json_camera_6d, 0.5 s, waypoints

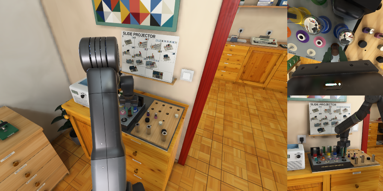R -90 109 882, 0 81 58, 100 3 -4, 23. Base. Camera 689, 0 -81 -58
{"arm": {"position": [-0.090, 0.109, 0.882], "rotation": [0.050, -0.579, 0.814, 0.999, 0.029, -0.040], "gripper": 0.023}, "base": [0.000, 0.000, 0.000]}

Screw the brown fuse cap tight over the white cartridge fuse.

{"arm": {"position": [-0.090, 0.109, 0.883], "rotation": [0.893, -0.261, 0.368, 0.451, 0.517, -0.728], "gripper": 0.000}, "base": [0.000, 0.000, 0.000]}
